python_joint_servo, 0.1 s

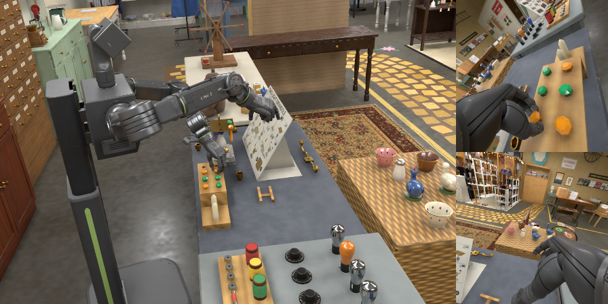R joints 3 112 8 112 99 -49 65, 501 -360 398, 21 44 -87, 90 -44 0, 53, tips 12 -5 104, 12 84 105, 5 37 62, -8 34 55, -18 33 50. L joints 73 18 -97 111 45 -56 44, 399 -103 97, 0 0 -100, -51 86 0, 18, tips 13 -23 105, 20 -54 105, 5 -54 105, -8 -34 55, -18 -32 50. Torso joints 704. Base. Camera -21 -1568 961, 27 84 -46, 94 -34 -7
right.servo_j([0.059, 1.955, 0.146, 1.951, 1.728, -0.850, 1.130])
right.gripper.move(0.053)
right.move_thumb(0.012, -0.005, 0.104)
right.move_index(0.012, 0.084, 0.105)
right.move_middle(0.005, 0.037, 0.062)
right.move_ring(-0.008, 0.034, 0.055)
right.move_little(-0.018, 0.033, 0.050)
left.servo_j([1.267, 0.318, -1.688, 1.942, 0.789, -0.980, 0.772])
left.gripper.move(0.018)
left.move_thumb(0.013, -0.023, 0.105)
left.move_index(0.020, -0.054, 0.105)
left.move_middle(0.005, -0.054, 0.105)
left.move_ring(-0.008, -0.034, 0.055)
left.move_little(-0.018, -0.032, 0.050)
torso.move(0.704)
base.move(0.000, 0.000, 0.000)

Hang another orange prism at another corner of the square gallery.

right.servo_j([0.059, 1.955, 0.146, 1.951, 1.729, -0.850, 1.130])
right.move_index(0.012, 0.083, 0.105)
right.move_middle(0.005, 0.037, 0.061)
right.move_little(-0.018, 0.033, 0.049)
left.gripper.move(0.004)
left.move_thumb(0.013, -0.022, 0.105)
left.move_index(0.020, -0.050, 0.105)
left.move_middle(0.005, -0.055, 0.105)
left.move_ring(-0.008, -0.034, 0.056)
left.move_little(-0.018, -0.033, 0.049)
